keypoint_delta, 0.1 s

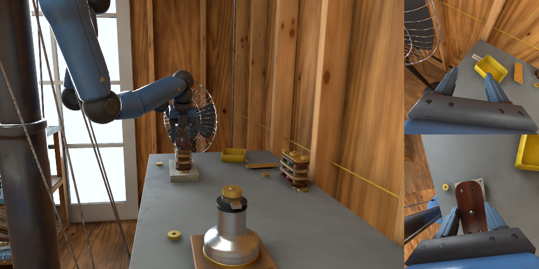R -73 237 1093, -3 97 26, 99 0 12, 57. L -5 238 1297, 75 54 37, 47 -6 -88, 62. Base. Camera 1227, 0 20 98, 100 0 0

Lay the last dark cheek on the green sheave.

R500508500511501501490500499 L500500500 B500500500
